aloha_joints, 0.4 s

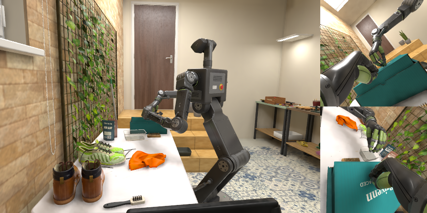R joints 65 5 -74 61 100 -62 -56, 477 119 150, -6 13 -99, -17 98 14, 0, tips 13 44 122, 23 53 125, 3 51 126, -13 51 121, -28 53 109. L joints -17 23 14 114 101 -49 -72, 408 213 174, 54 -52 -66, -47 46 -75, 0, tips 13 -39 123, 22 -48 125, 4 -49 125, -12 -50 121, -28 -53 109. Torso joints 453. Base. Camera -827 1253 467, 73 -67 -13, -68 -73 2
[-0.303, 0.408, 0.252, 1.996, 1.765, -0.852, -1.261, 0.00, 0.013, -0.039, 0.123, 0.022, -0.048, 0.125, 0.004, -0.049, 0.125, -0.012, -0.050, 0.121, -0.028, -0.053, 0.109, 1.137, 0.093, -1.296, 1.073, 1.741, -1.080, -0.982, 0.00, 0.013, 0.044, 0.122, 0.023, 0.053, 0.125, 0.003, 0.051, 0.126, -0.013, 0.051, 0.121, -0.028, 0.053, 0.109, 0.453, 0.000, 0.000, 0.000]

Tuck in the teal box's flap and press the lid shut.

[-0.241, 0.731, 0.251, 2.109, 1.472, -0.878, -0.687, 0.00, 0.015, -0.042, 0.122, 0.022, -0.050, 0.125, 0.004, -0.049, 0.125, -0.012, -0.051, 0.121, -0.028, -0.053, 0.109, 1.127, 0.084, -1.374, 1.146, 1.677, -0.995, -0.902, 0.00, 0.013, 0.044, 0.122, 0.022, 0.053, 0.125, 0.004, 0.050, 0.125, -0.013, 0.051, 0.121, -0.028, 0.053, 0.109, 0.452, 0.000, 0.000, 0.000]
